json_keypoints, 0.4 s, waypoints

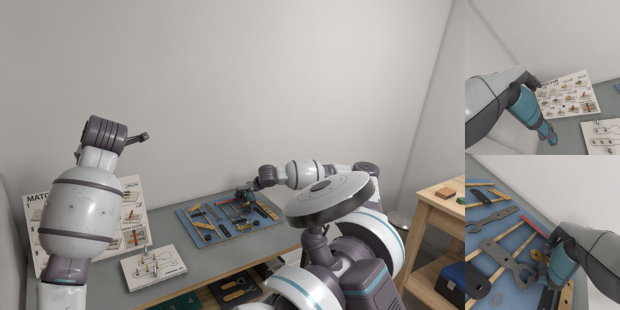R 741 -322 9, 3 0 -100, 100 -9 3, 9, tips 24 36 133, 27 77 135, 9 55 90. L 659 397 449, 24 -8 -97, -97 -4 -24, 119, tips 22 14 152, 30 -130 154, 6 -130 154. Base. Camera -163 690 884, 64 -65 -40, -70 -71 3
{"right": {"points": [738.2, -321.9, 129.4, 726.6, -320.8, 9.1, 755.8, -323.4, 9.8], "thumb": [24.2, 36.2, 132.6], "index": [26.5, 77.2, 134.6], "middle": [8.9, 54.5, 89.5]}, "left": {"points": [630.5, 406.8, 565.1, 592.0, 394.5, 432.4, 726.9, 399.5, 465.7], "thumb": [21.5, 13.7, 151.9], "index": [29.9, -129.6, 153.6], "middle": [5.8, -130.1, 154.5]}, "base": [0.0, 0.0, 0.000]}

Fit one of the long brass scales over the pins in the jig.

{"right": {"points": [737.0, -321.7, 149.4, 731.5, -320.8, 29.2, 751.3, -322.8, 29.9], "thumb": [24.4, 40.1, 131.7], "index": [26.7, 73.1, 133.8], "middle": [8.9, 54.5, 87.5]}, "left": {"points": [631.0, 406.5, 565.5, 591.7, 394.2, 433.1, 726.7, 399.9, 465.4]}, "base": [-0.6, -0.4, 0.000]}
